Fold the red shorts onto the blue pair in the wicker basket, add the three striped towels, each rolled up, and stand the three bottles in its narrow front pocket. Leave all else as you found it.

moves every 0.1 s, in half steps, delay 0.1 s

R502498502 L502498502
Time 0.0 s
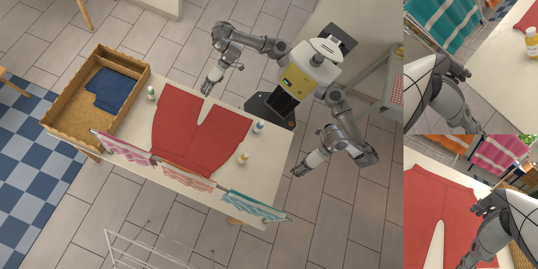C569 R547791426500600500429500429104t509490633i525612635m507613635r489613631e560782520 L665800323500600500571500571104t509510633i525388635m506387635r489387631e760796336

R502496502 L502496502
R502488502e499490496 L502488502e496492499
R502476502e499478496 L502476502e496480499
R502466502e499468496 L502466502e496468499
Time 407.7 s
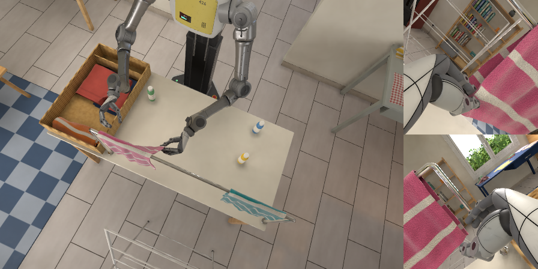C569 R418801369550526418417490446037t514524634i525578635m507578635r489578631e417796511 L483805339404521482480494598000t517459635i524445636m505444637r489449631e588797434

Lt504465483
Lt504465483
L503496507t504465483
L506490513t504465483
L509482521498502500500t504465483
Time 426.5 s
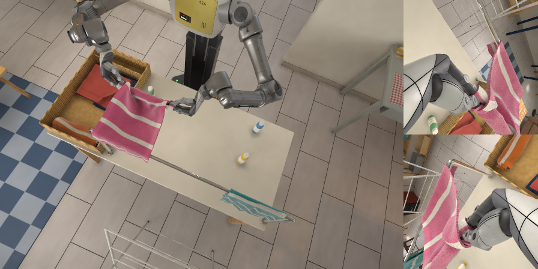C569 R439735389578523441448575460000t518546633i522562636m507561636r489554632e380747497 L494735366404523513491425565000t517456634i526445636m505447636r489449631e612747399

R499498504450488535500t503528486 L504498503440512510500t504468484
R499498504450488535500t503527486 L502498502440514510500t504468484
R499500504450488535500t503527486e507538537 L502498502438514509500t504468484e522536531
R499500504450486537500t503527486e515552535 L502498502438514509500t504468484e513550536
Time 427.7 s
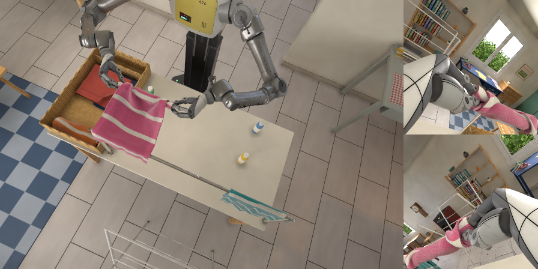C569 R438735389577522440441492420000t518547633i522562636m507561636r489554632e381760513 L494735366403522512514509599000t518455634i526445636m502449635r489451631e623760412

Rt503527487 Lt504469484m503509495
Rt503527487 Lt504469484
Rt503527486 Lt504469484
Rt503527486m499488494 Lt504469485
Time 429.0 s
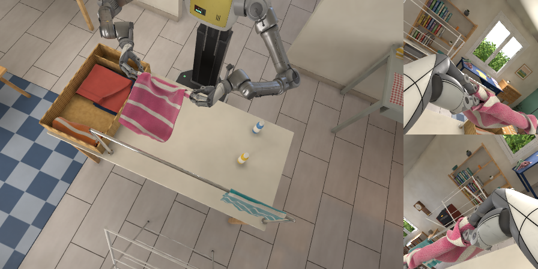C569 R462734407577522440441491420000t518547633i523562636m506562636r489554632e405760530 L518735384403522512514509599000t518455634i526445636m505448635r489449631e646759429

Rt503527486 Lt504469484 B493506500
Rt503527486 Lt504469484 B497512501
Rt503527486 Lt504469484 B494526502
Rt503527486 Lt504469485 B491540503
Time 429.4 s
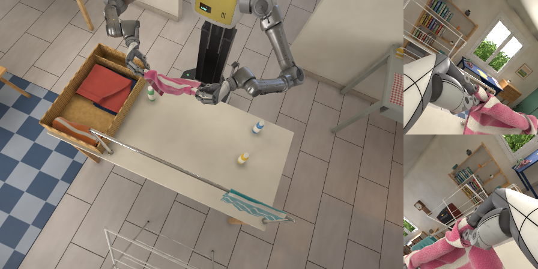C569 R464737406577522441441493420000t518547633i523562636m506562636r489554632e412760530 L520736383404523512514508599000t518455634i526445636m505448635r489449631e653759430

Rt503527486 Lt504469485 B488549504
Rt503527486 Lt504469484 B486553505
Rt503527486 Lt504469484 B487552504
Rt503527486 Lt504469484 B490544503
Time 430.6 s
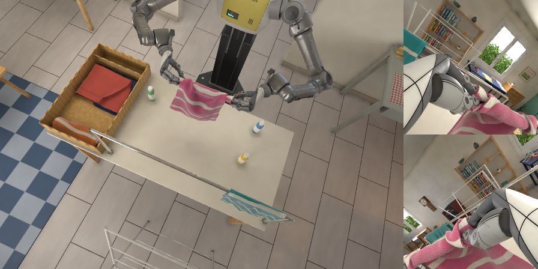C569 R503735400578522442442492419000t518546633i523562636m506562636r489554632e444760522 L560735378403523510512508599000t518455634i526445636m505449635r489449631e688759427

Rt503527486 Lt504469485
Rt503527486 Lt504469484
Rt503527486 Lt504469484
Rt503528486 Lt504469484
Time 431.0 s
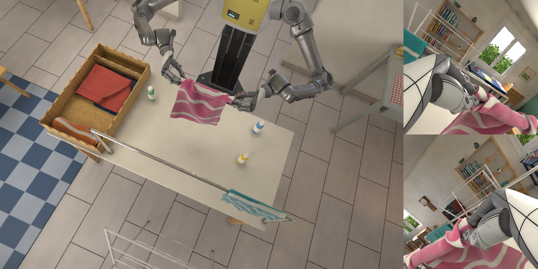C569 R504735400578522442442492419000t518546633i523562636m506562636r489554632e444760522 L561735378403523510512508599000t518455634i526445636m505449635r489449631e688759427

R502498502t503528486 L502498502t504469484
Rt503527486 Lt504469485
Rt503527486 Lt504469485
Rt503528486 Lt504469484
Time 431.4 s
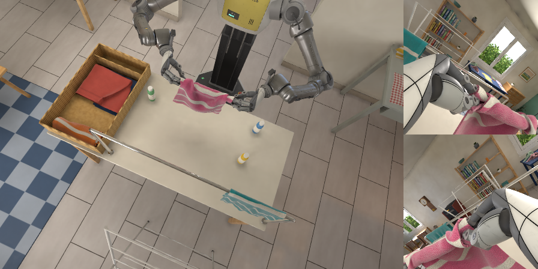C569 R504735400578522442442492419000t518546633i523562636m506562636r489554632e444760522 L561735378403523510512508599000t518455634i526445636m505448635r489449631e688759427

Rt503528486 Lt504469484
Rt503528486 Lt504469484
Rt503527486 Lt504469484
Rt503527486 Lt504469485
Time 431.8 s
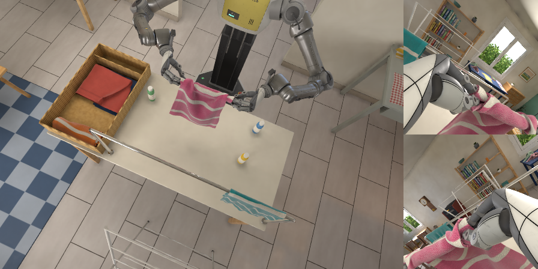C569 R504735400578522442442492419000t518546633i523562636m506562636r489554632e444760522 L561735378403523510512508599000t518455634i526445636m505449635r489449631e688759427

Rt503528486 Lt504469485
Rt503528486 Lt504469484
Rt503528486 Lt504469484
Rt503527486 Lt504469484
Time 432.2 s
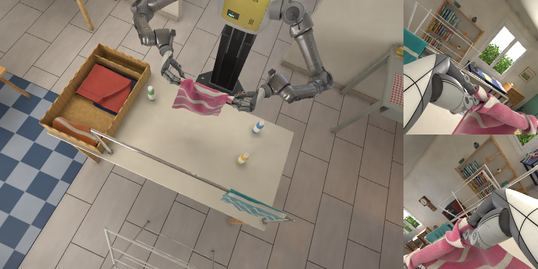C569 R504735400578522442442492419000t518546633i523562636m506562636r489554632e444760522 L561735378403523510512508599000t518455634i526445636m505449635r489449631e688759427

Rt503527486 Lt504469484
Rt503528486 Lt504469485
Rt503528486 Lt504469485
Rt503528486 Lt504469484
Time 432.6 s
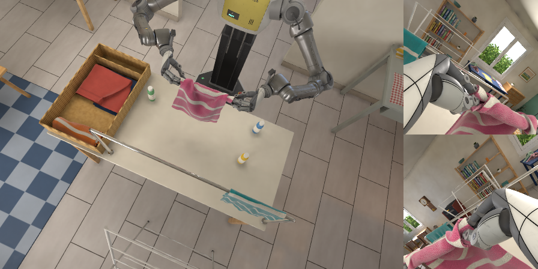C569 R504735400578522442442492419000t518546633i523562636m506562636r489554632e444760522 L561735378403523510512508599000t518455634i526445636m505448635r489449631e688759427

Rt503527486 Lt504469484
Rt503527486 Lt504469484
Rt503528486 Lt504469484
Rt503528486 Lt504469485
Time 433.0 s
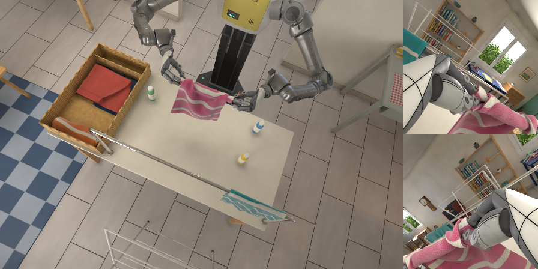C569 R504735400578522442442492419000t518546633i523562636m506562636r489554632e444760522 L561735378403523510512508599000t518455634i526445636m505449635r489449631e688759427

Rt503528486 Lt504469485
Rt503528486 Lt504469484
Rt503528486 Lt504469484
Rt503528486 Lt504469484
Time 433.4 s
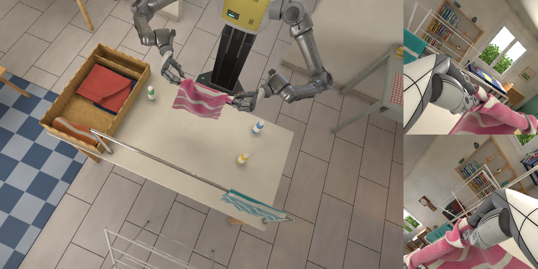C569 R504735400578522442442492419000t518546633i523562636m506562636r489554632e444760522 L561735378403523510512508599000t518455634i526445636m505449635r489449631e688759427

Rt503528486 Lt504469484
Rt503528486 Lt504469485
Rt503528486 Lt504469485
Rt503528486 Lt504469484
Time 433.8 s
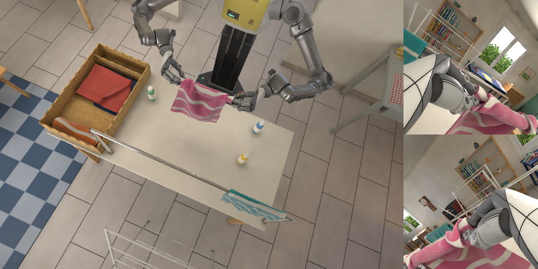C569 R504735400578522442442492419000t518546633i523562636m506562636r489554632e444760522 L561735378403523510512508599000t518455634i526445636m505448635r489449631e688759427

Rt503528486 Lt504469484
Rt503528486 Lt504469484
Rt503528486 Lt504469484
Rt503528486 Lt504469485
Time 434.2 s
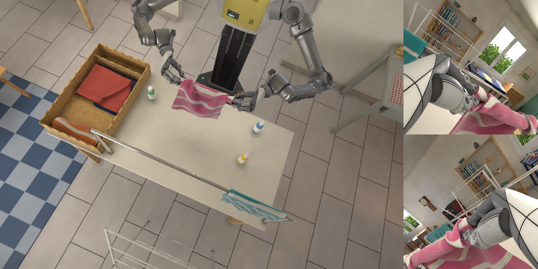C569 R504735400578522442442492419000t518546633i523562636m506562636r489554632e444760522 L561735378403523510512508599000t518455634i526445636m505449635r489449631e688759427

Rt503528486 Lt504469485
Rt503528486 Lt504469484
Rt503528486 Lt504469484
Rt503528486 Lt504469484
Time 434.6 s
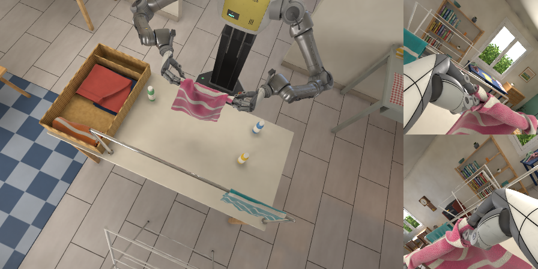C569 R504735400578522442442492419000t518546633i523562636m506562636r489554632e444760522 L561735378403523510512508599000t518455634i526445636m505449635r489449631e688759427

Rt503528486 Lt504469484
Rt503528486 Lt504469485
Rt503528486 Lt504469485
Rt503528486 Lt504469484
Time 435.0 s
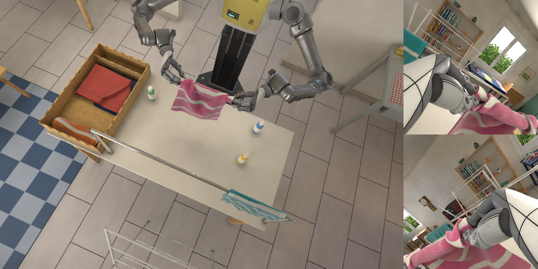C569 R504735400578522442442492419000t518546633i523562636m506562636r489554632e444760522 L561735378403523510512508599000t518455634i526445636m505448635r489449631e688759427

R501502504t503528486 L502502502t504469484
R501514504t503528486e500516498 L502514502t504469484e498516498
R500530502t503528486e501532496 L501530504t504469484e498532498
R500544502t503528486e500542498 L502544502t504469485e498542500
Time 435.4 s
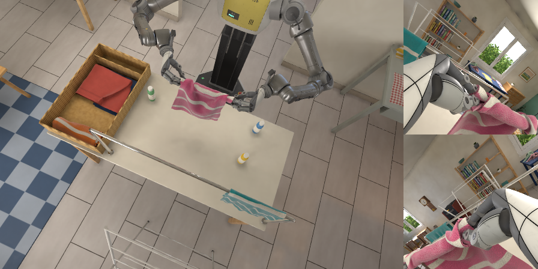C569 R504738400578522442442492419000t518546633i523562636m506562636r489554632e444764522 L561738378403523510512508599000t518455634i526445636m505449635r489449631e688763427

R500548502t503528486e502544500 L502548500t504469485e498544502
R501542504t503528486e500542498 L502542502t504469484e498542500
R501540504t503528486e500542498 L501540504t504469484e498542498
R501540504t503528486e500542498 L501540504t504469484e498542498
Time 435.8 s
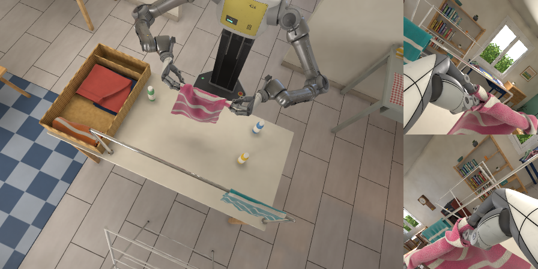C569 R504749400578522442442492419000t518546633i523562636m506562636r489554632e445773523 L561749378403523510512508599000t518455634i526445636m505449635r489449631e688773427

R500538502t503528486e501540496 L502538502t504469484e496542497
R500538502t503528486e501538496 L502538502t504469485e496540497
R500536502t503528486e499538496 L502536502t504469485e498538498
R501526504t503528486e497534493 L502526502t504469484e497534493
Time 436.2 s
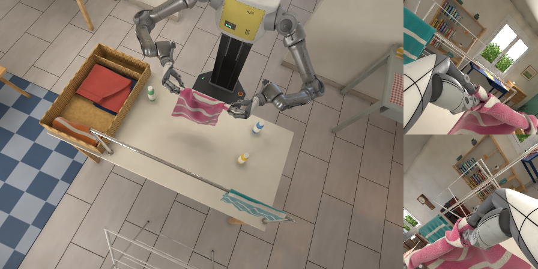C569 R504758400578522442442492419000t518546633i523562636m506562636r489554632e445782522 L561758378403523510512508599000t518455634i526445636m505448635r489449631e688782427

Rt503528486e499518494 Lt504469484e497518493
Rt503528486 Lt504469484
Rt503528486 Lt504469484
Rt503528486 Lt504469485
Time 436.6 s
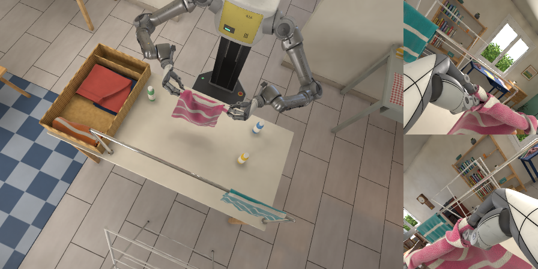C569 R504760400578522442442492419000t518546633i523562636m506562636r489554632e444785522 L561760378403523510512508599000t518455634i526445636m505449635r489449631e688784427

R500500502t503528486 Lt504469485
Rt503528486 Lt504469484
Rt503528486 Lt504469484e501494496
Rt503528486 Lt504469484e516462488
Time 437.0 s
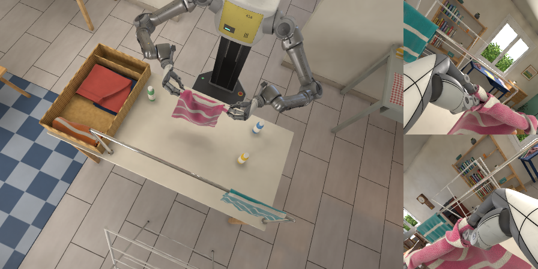C569 R504760400578522442442492419000t518546633i523562636m506562636r489554632e444785522 L561760378403523510512508599000t518455634i526445636m505449635r489449631e688784426

Rt503528486 Lt504469484e525430479
Rt503528486 Lt504469485e525418477
Rt503528486 Lt504469485e521422481
Rt503528486 Lt504469484e514430484
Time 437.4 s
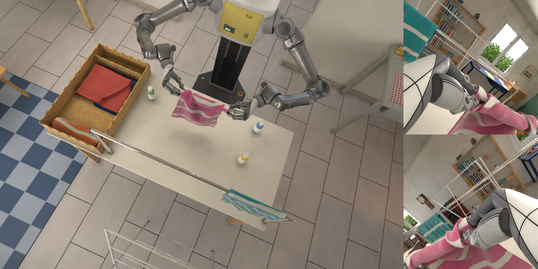C569 R504760400578522442442492419000t518546633i523562636m506562636r489554632e444785522 L560760378403522510512508599000t518455634i526445636m505448635r489449631e694768423

Rt503528486 Lt504469484e508454489
Rt503528486 Lt504469484
Rt503528486 Lt504469484
Rt503528486 Lt504469485
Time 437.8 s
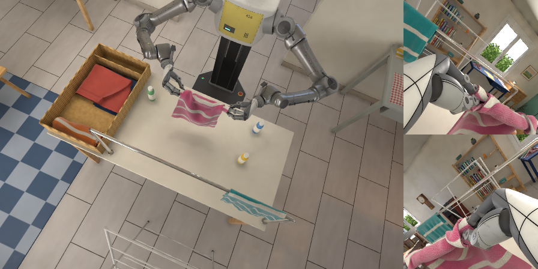C569 R504760400578522442442492419000t518546633i523562636m506562636r489554632e444785522 L561760378403522510512508599000t518455634i526445636m505449635r489449631e695763422

Rt503528486 Lt504469485
Rt503528486 Lt504469484
Rt503528486e492486499 Lt504469484
Rt503528486e475454503 Lt504469484
Rt503528486e465428503 Lt504469484
Rt503528486e465418503 Lt504469485
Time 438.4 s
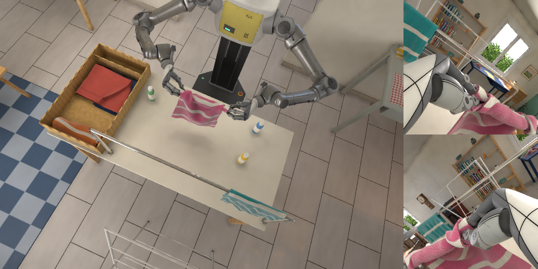C569 R504760400578522442442492419000t518546633i523562636m506562636r489554632e440776523 L561760378403523510512508599000t518455634i526445636m505449635r489449631e695763421

Rt503528486e472422500 Lt504469485
Rt503528486e478432499 Lt504469484
Rt503528486 Lt504469484
Rt503528486 Lt504469484
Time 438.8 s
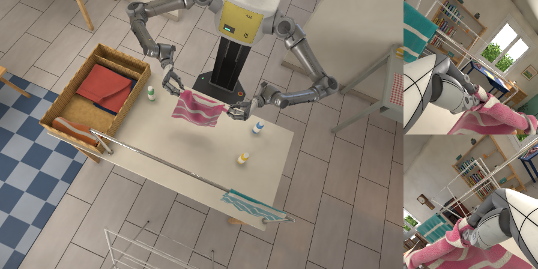C569 R504760400578522442442492419000t518546633i523562636m506562636r489554632e436764523 L561760378403523510512508599000t518455634i526445636m505449635r489449631e695763421

Rt503528486 Lt504469484
Rt503528486 Lt504469485
Rt503528486 Lt504469485
Rt503528486 Lt504469484
Rt503528486 Lt504469484
R504498515t503528486 L506498513t504469484
R511498538500502502500t503528486 L513498536500498500500t504469484
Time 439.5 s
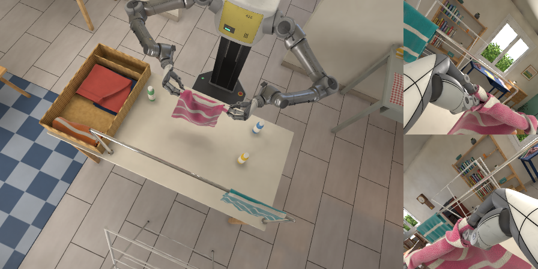C569 R504760400578522442442492419000t518546633i523562636m506562636r489554632e436764524 L561760378403523510512508599000t518455634i526445636m505449635r489449631e695763422

R521500562502504502500t503528486 L520500561500498498500t504469485
R531502583502506502500t503528486e503526549 L527502581498496498500t504469485
R532506587502506502500t503528486 L530506585499496496500t504469484
R527510577501504504500t503528486 L526510574499498496500t504469484
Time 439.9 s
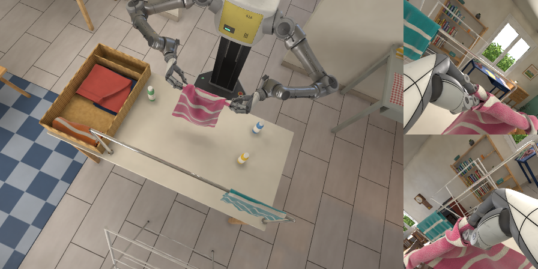C569 R509761414576524439439492421000t518546633i523562636m506562636r489554632e436770535 L565761392403524508510508599000t518455634i526445636m505449635r489449631e701769429

R522516560503502505500t503528486 L518516557499498496500t504469484
R514520542503502505500t503528486 L510520540501500494500t504469484
R506526527503502505500t503527486e511528522 L506526527501500494500t504469484e502522514
R502536516503500505500t503527486e514536518 L502536514499500494500t504469484e496534516
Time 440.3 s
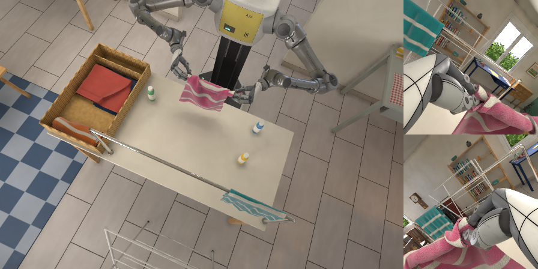C569 R513765426573528438438492422000t518546633i523562636m506562636r489554632e438774542 L569765403404528507509508599000t518455634i526445636m505449635r489449631e703774434

R499540508503500507500t503528486e510526514 L497540504499502494500t504469485e495528509
R496540501503500505500t503528486e511522510 L494540499499502494500t504469485
R496532499504500503500t503527486e511522508 L494530497t504469484
Rt503527486e506514503 L498514498t504469484
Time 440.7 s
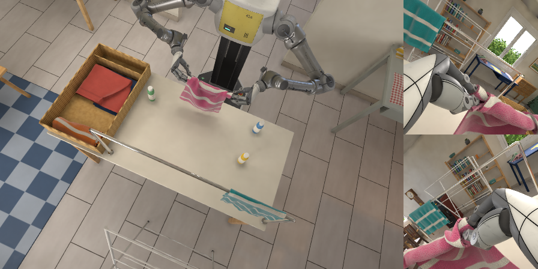C569 R512774427572532439438492422000t518546633i523562636m506562636r489554632e440780545 L568774404406532507510508599000t518455634i526445636m505449635r489449631e702779436

R500500502t503527486 L502502502t504469484
Rt503527486 Lt504469485
Rt503527486 Lt504469485
Rt503527486 Lt504469485
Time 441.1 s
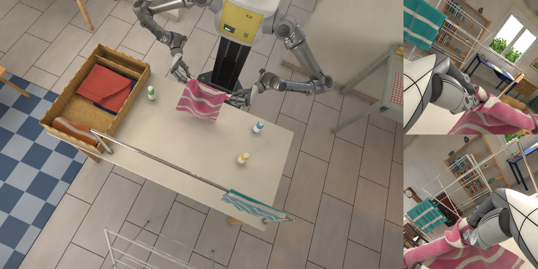C569 R512775427572533439438492422000t518546633i523562636m506562636r489554632e440781544 L568775404406532507510508599000t518455634i527445636m505448635r489449631e702779436

Rt503527486 Lt504469485
Rt503527486 Lt504469485
Rt503527486 Lt504469485
Rt503527486 Lt504469485
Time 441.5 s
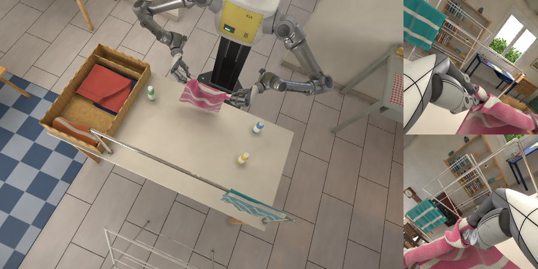C569 R512775427572533439438492422000t518546633i523562636m506562636r489554632e440781544 L568775404406532507510508599000t518454634i527445636m505449635r489449631e702779436

Rt503527486 Lt504469484
Rt503527486 Lt504469484
Rt503527486 Lt504469484
Rt503527486 Lt504469484
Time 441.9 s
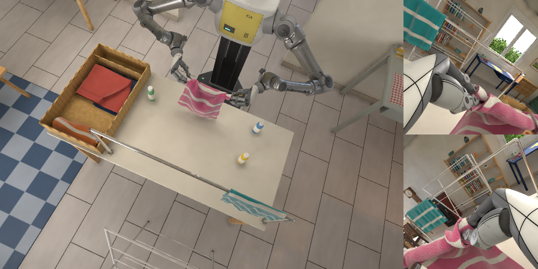C569 R512775427572533439438492422000t518546633i523562636m506562636r489554632e440781544 L568775404406532507510508599000t518454634i527445636m505449635r489449631e702779436

Rt503527486 Lt504469484
Rt503527486 Lt504469484
Rt503527486 Lt504469484
Rt503527486 Lt504469484
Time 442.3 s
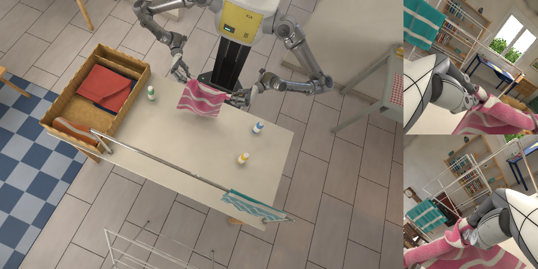C569 R512775427572533439438492422000t518546633i523562636m506562636r489554632e440781544 L568775404406532507510508599000t518454634i527445636m505449635r489449631e702779436

Rt503527486 Lt504469484
Rt503527486 Lt504469484
Rt503527486 Lt504469484
Rt503527486 Lt504469484
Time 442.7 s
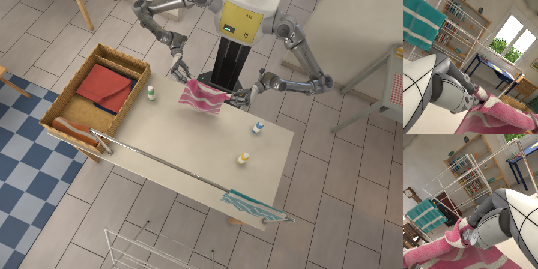C569 R512775427572533439438492422000t518546633i523562636m506562636r489554632e440781544 L568775404406532507510508599000t518454634i527444636m505449635r489449631e702779436

Rt503527486 Lt504469484
Rt503527486 Lt504469484
Rt503527486 Lt504469484
Rt503527486 Lt504469484
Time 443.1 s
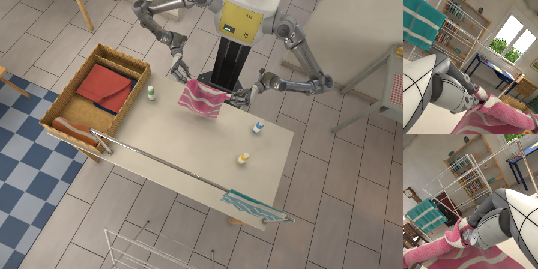C569 R512775427572533439438492422000t518546633i523562636m506562636r489554632e440781544 L568775404406532507510508599000t518454634i527444636m505449635r489449631e702779436

Rt503527486 Lt504469484
Rt503527486 Lt504469484
Rt503527486 Lt504469484
Rt503527486 Lt504469484
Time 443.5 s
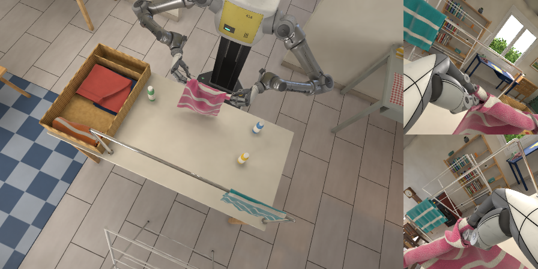C569 R512775427572533439438492422000t518546633i523562636m506562636r489554632e440781544 L568775404406532507510508599000t518454634i527444636m505449635r489449631e702779436

Rt503527486 Lt504469484
Rt503527486 Lt504469484
Rt503527486 Lt504469484
Rt503527486 Lt504469484
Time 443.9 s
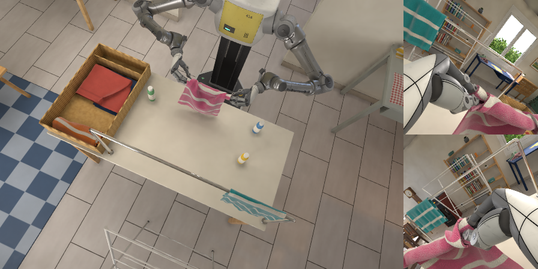C569 R512775427572533439438492422000t518546633i523562636m506562636r489554632e440781544 L568775404406532507510508599000t518454634i527444636m505449635r489449631e702779436

Rt503527486 Lt504469484
Rt503527486 Lt504469484
Rt503527486 Lt504469484
Rt503527486 Lt504469484
